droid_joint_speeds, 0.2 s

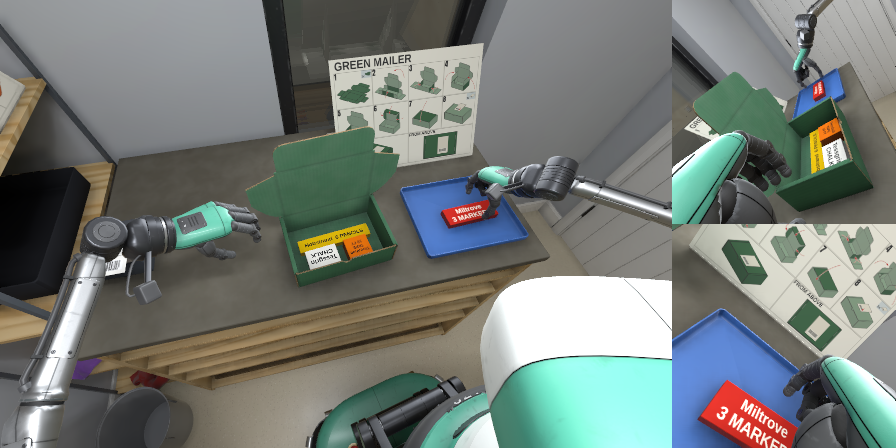R joints 65 88 -60 126 59 -62 52, 474 -333 67, 0 0 -100, 99 -11 0, 44, tips 14 6 125, 15 87 125, 6 44 74, -10 40 66, -22 38 59. L joints 92 69 -78 91 139 -67 -68, 515 231 153, 6 -34 -94, -17 92 -34, 43, tips 15 -18 124, 21 -76 125, 4 -76 125, -12 -76 121, -27 -78 110. Torso joints 219. Base. Camera 175 176 679, 51 -21 -84, -38 -93 1

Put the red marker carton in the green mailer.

[-0.15, -0.04, -0.11, -0.04, -0.22, 0.16, 0.11, 0.60, 0.003, 0.020, 0.000, 0.002, -0.032, 0.000, 0.000, 0.000, -0.005, 0.000, 0.000, 0.000, 0.000, 0.000, 0.000, 0.00, -0.01, 0.00, -0.01, 0.00, 0.00, 0.00, 0.55, 0.000, 0.000, 0.000, 0.000, 0.000, 0.000, 0.000, 0.000, 0.000, 0.000, 0.000, 0.000, 0.000, 0.000, 0.000, 0.000, 0.000, 0.000, 0.00]
